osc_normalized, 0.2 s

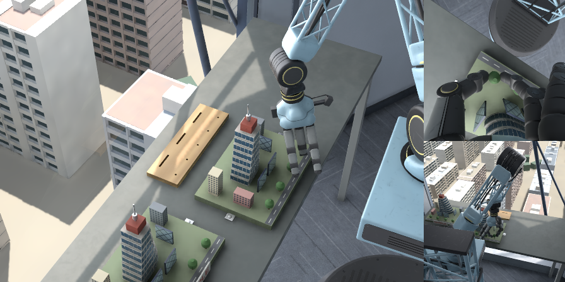R 411 -122 68, -21 -4 -98, -43 90 6, 20, tips 0 -23 176, 30 114 166, 0 20 178, -30 105 171. Base. Camera 99 1195 1466, 28 -63 -72, -91 -41 0

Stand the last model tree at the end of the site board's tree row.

[0.002, -0.005, -0.005, 0.031, 0.000, 0.000, 0.94, 0.000, 0.000, 0.000, 0.000, 0.000, 0.000, 0.000, 0.000, 0.000, 0.000, 0.000, 0.000, 0.000, 0.000, 0.000]
